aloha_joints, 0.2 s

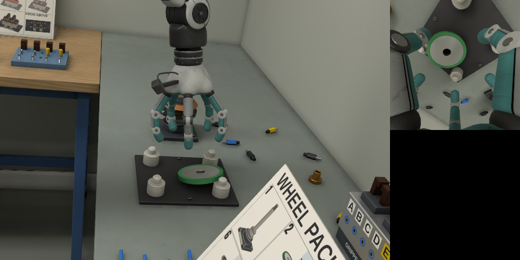R joints 10 38 107 -22 32 -48, 579 -141 935, 5 -21 -98, 56 81 -15, 115, tips 0 -67 147, 61 -20 147, 38 52 147, -38 52 147, -61 -20 147. Torso joints 772. Base. Camera 45 -884 1384, 53 73 -43, 84 -53 14
[0.174, 0.671, 1.862, -0.381, 0.554, -0.833, 0.72, 0.000, -0.067, 0.147, 0.061, -0.020, 0.147, 0.038, 0.052, 0.147, -0.038, 0.052, 0.147, -0.061, -0.020, 0.147, 0.772, 0.000, 0.000, 0.000]

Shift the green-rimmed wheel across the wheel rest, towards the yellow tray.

[0.185, 0.731, 1.809, -0.431, 0.544, -0.746, 0.73, 0.000, -0.066, 0.146, 0.062, -0.020, 0.147, 0.039, 0.053, 0.147, -0.039, 0.053, 0.147, -0.062, -0.020, 0.147, 0.772, 0.000, 0.000, 0.000]
